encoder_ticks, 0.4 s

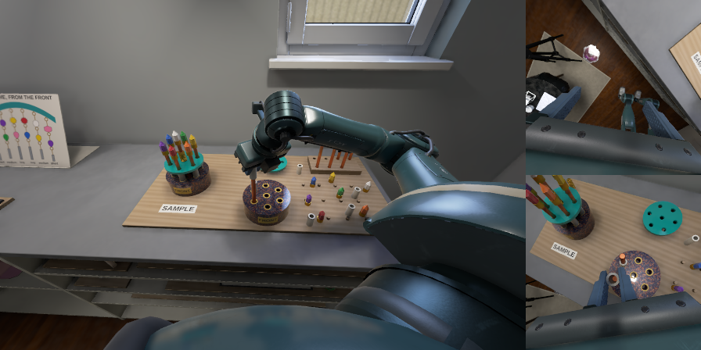R joints 66 58 -53 133 -118 97 63, 435 -217 194, 52 2 -85, 3 -100 -1, 19. L joints -33 130 38 86 123 -90 21, 466 368 296, 0 0 -100, 0 -100 0, 110. Torso joints 402. Base. Head -32 40. Camera 102 -44 489, 65 -40 -65, -52 -85 0
2801,2703,1443,3562,708,3155,2764,19,1667,3533,2484,3027,3446,1026,2281,110,402,0,0,2048,1688,2507

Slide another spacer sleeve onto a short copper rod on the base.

2729,2725,1381,3572,610,3073,2780,13,1667,3533,2484,3027,3446,1026,2281,110,402,0,0,2048,1689,2507
